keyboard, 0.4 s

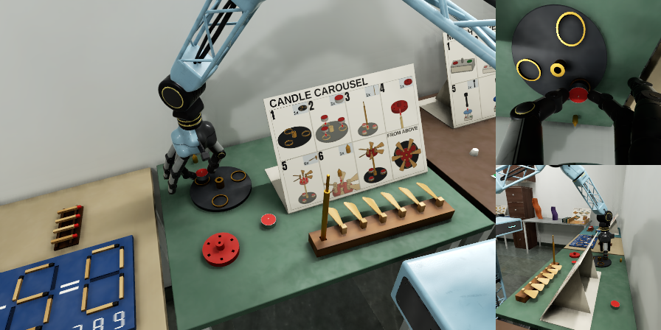R -193 597 702, -5 99 11, -93 0 -38, 32, tips 0 -29 176, 30 96 176, 0 27 178, -30 96 176. Camera 653, -6 64 76, 100 10 0

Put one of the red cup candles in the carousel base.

> a4 f6 x15
